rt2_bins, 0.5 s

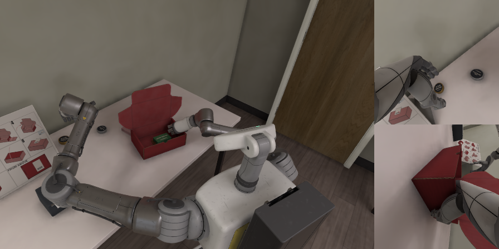R 686 -122 803, 68 -8 -73, 6 100 -5, 3, tips 17 42 133, 21 61 134, 7 62 134, -12 62 130. L 808 372 938, 10 -7 -99, -98 -19 -8, 70, tips 12 -8 134, 25 -94 136, 7 -94 136, -11 -95 132. Base. Camera -258 470 1748, 64 -45 -62, -52 -85 9

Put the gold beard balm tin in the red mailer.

0 128 128 128 128 128 128 255 127 128 128 128 128 128 128 128 128 128 128 128 181 166 75 139 141 161 83 128 128 128 128 128 128 128 128 128 128 128 128 128 128 128
